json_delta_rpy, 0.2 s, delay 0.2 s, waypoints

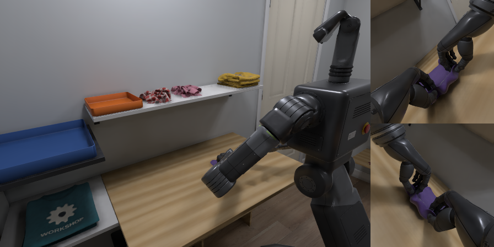R 414 16 812, 25 18 -95, 88 36 30, 1, tips 17 42 121, 21 59 124, 4 58 124, -12 55 121, -28 58 109. L 426 110 814, 23 -19 -95, -86 43 -29, 1, tips 17 -43 121, 20 -58 124, 4 -59 124, -13 -56 122, -28 -58 109. Base. Camera -360 841 1493, 81 -47 -35, -52 -85 -5

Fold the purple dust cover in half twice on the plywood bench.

{"right": {"position": {"x": 7.3, "y": -0.7, "z": 22.0}, "rotation": {"roll": 0.6, "pitch": 0.9, "yaw": 0.6}, "grip": 0.00, "thumb": {"thumb_x": -0.5, "thumb_y": 7.7, "thumb_z": -3.1}, "index": {"index_x": -0.2, "index_y": -5.0, "index_z": -1.7}, "middle": {"middle_x": 0.1, "middle_y": -2.6, "middle_z": -1.2}, "ring": {"ring_x": 0.0, "ring_y": 0.2, "ring_z": 0.0}, "little": {"little_x": 0.0, "little_y": 0.5, "little_z": 0.0}}, "left": {"position": {"x": 7.6, "y": -0.2, "z": 22.0}, "rotation": {"roll": 0.0, "pitch": -0.1, "yaw": -0.1}, "grip": 0.00, "thumb": {"thumb_x": -0.3, "thumb_y": -6.7, "thumb_z": -2.7}, "index": {"index_x": -0.2, "index_y": 5.4, "index_z": -1.9}, "middle": {"middle_x": 0.1, "middle_y": 1.7, "middle_z": -0.7}, "ring": {"ring_x": 0.0, "ring_y": -0.5, "ring_z": -0.1}}, "base": {"forward": 0.1, "left": 0.1, "turn_left": 0.0}}
